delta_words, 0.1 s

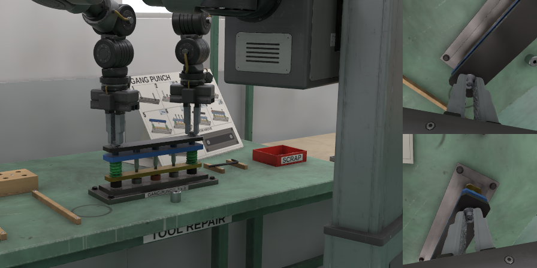R -22 286 1560, 0 100 0, 97 0 -26, 12. L -207 286 1424, 0 100 0, 91 0 -43, 11. Base. Camera 1293, 0 19 98, 100 -1 0

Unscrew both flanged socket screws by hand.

R up 1 ccw 33 close 11 L left 1 near 1 ccw 33 close 11 B500500500
